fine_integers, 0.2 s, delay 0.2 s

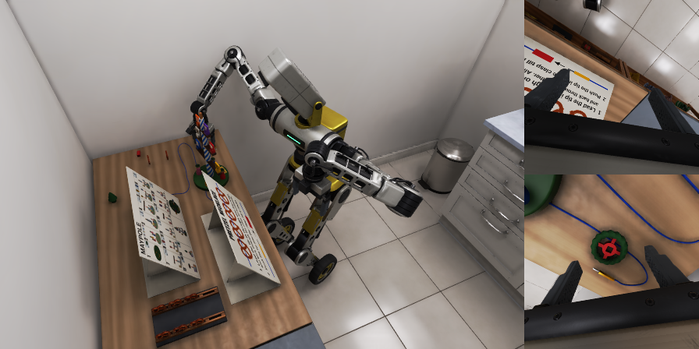R 249 -483 62, 0 0 -100, 49 -87 1, 88. L 299 259 314, 0 0 -100, 0 100 0, 110. Base. Camera 863 680 1147, -45 -53 -72, -75 66 -1
24854,-48260,6205,30329,8017,44,8752,29927,25946,31414,-21,31410,-11,11000,0,0,0

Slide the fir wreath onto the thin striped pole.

24524,-48011,2994,30331,8021,47,8752,29927,25947,31415,-23,31410,-12,11000,0,1,2
